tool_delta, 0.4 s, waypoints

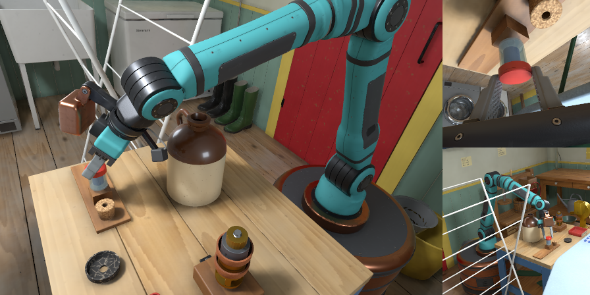R -222 384 465, -56 82 4, -8 -1 -100, 41. Camera 1263, 6 56 83, 99 -10 0

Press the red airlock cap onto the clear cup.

R500509455500499500490
